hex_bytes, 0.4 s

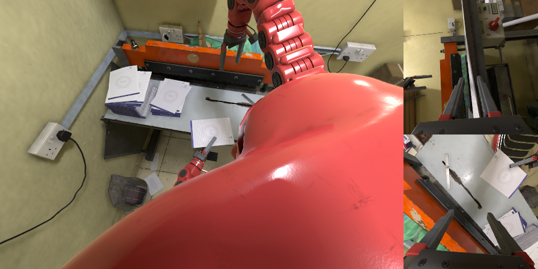R 125 474 577, 0 100 0, -83 0 -56, 80. L 63 732 316, 55 7 83, -4 100 -6, 29. Camera 733, 0 90 43, 100 0 0

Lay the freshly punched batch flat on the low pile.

7FF8008008008008000008007F88028137FE80EFFF
